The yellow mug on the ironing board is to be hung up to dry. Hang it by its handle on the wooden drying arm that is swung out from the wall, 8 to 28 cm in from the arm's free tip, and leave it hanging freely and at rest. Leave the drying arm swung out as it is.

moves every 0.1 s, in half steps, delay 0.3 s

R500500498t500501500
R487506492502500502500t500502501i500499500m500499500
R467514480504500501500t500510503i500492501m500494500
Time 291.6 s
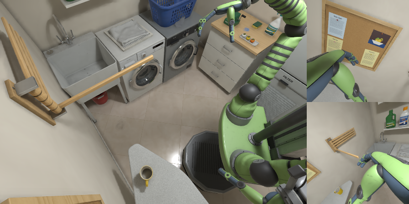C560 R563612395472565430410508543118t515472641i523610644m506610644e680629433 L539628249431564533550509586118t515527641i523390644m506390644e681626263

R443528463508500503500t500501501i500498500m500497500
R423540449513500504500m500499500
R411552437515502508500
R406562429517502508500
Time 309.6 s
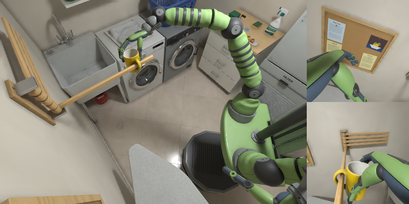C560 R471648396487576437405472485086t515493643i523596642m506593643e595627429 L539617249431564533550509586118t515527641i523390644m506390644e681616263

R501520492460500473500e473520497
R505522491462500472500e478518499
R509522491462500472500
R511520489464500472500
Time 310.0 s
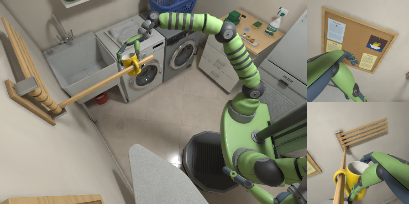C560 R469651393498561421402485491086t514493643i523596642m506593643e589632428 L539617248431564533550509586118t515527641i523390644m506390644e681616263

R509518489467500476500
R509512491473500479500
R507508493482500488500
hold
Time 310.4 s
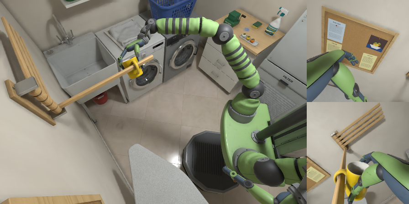C560 R471654391507540408400501493086t514493643i523596642m506593643e586635429 L539617249431564533550509586118t515527641i523390644m506390644e681616263

R504500500498500498500
hold
hold
Rt500519504i499479500m501485497
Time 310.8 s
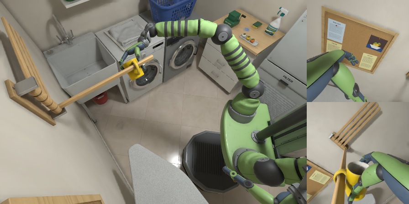C560 R472655389510529405401508492086t514493643i523596642m506593643e585636430 L539617249431564533550509586118t515527641i523390644m506390644e681616263

R502498500t500509506i500493501m500494500
Rt500499500i500500501m500501500
Ri500503500m500503500
Rt500496496i500504500m500504500
Rt500499499i500502500m500503500
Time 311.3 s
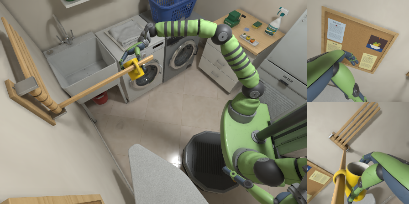C560 R471655389510530405401508492082t515495647i523595643m506591643e585636430 L539617248431564533550509586118t515527641i523390644m506390644e681616263

Rt500496501i500504500m500505500
Rt501491499i500506500m500506500
Rt501490498i500504501m500503501
Rt501497500i500499501
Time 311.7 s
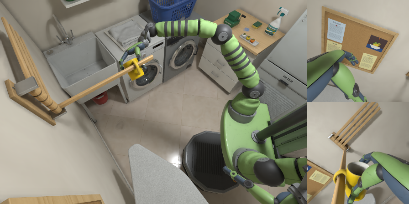C560 R472655389510530405401508492093t514489643i523600643m506595643e585636430 L539617249431564533550509586118t515527641i523390644m506390644e681616263

Rt500499499i500496501
Rt500500499i500496500
R502498502
R496494515e488502485
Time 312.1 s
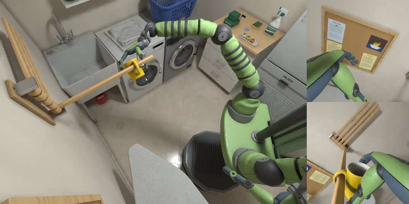C560 R472655390510530405401508492106t515482644i523604643m506600644e585636430 L539617249431564533550509586118t515527641i523390644m506390644e681616263

R490490532e475508475
R489486538e468512468
R489486538e468516468
R492486535e465516466
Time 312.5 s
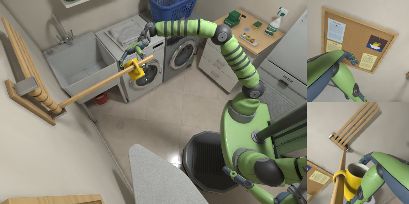C560 R471655391510529405401508492103t515482643i523600644m506600644e585636430 L539617249431564533550509586118t515527641i523390644m506390644e681616263

R492488535e461520459
R494490531t500497500i500503500m500504500e456524451
R495490527e455526445
R500488516t500497500e462522452
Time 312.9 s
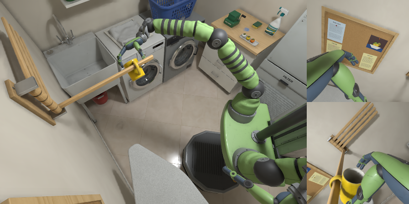C560 R469653398510530405401508492103t515482643i523600644m506600644e579639424 L539617249431564533550509586118t515527641i523390644m506390644e681616263

Re476514469
hold
hold
hold
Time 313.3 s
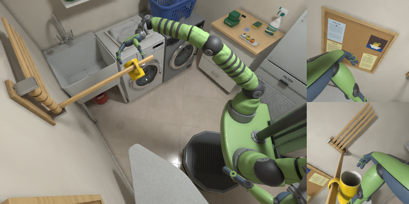C560 R468652402510530405401508492110t515478643i523603644m506604644e572642416 L539617249431564533550509586118t515527641i523390644m506390644e681616263

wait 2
R498492516499498510500t500499500i500502500m500501500
R494488535499494520500t500498500i500503501m500502500
R493482557496490531500t500498499i500503500m500503500
R499480569497488537500
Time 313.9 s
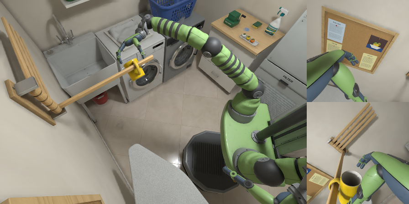C560 R468651402510530405401508492110t515478643i523603644m506604644e571643414 L539617248431564533550509586118t515527641i523390644m506390644e681616263

R511476573495488539500t500497499i500503500m500503500
R529476571495488541500t500499500i500501500m500501500
R542476565494490535500t500497499i500503500m500503500
R549478554495492525500
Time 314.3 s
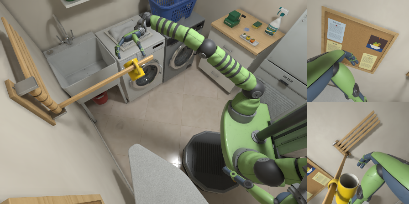C560 R466650408510530405401496488115t515476642i523606644m506606644e568654423 L539617248431564533550509586118t515527641i523390644m506390644e681616263

R538484533498496514500
R524492515499498506500
hold
hold
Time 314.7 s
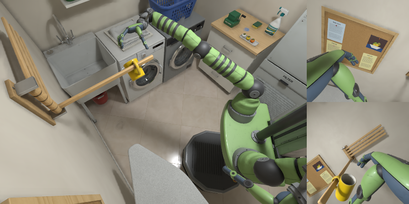C560 R471646421510530405406473482118t515473641i523610644m506609644e567664433 L539617249431564533550509586118t515527641i523390644m506390644e681616263

hold
hold
hold
hold
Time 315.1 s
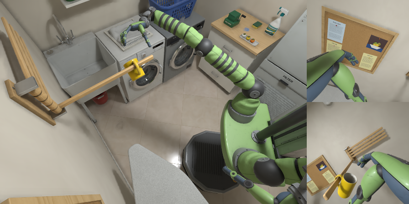C560 R474645424510529405406470481118t515472641i523610644m506610644e569660433 L539617249431564533550509586118t515527641i523390644m506390644e681616263

hold
hold
hold
hold
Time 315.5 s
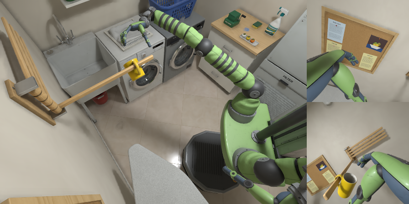C560 R474645424510530405406470481118t515472641i523610644m506610644e569660433 L539617249431564533550509586118t515527641i523390644m506390644e681616263

hold
hold
hold
hold
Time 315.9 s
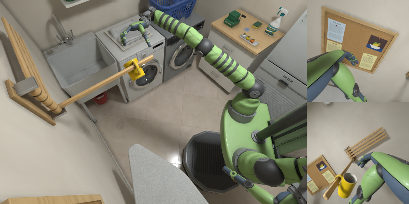C560 R474645424510530405406470481118t515472641i523610644m506610644e569660433 L539617249431564533550509586118t515527641i523390644m506390644e681616263

done
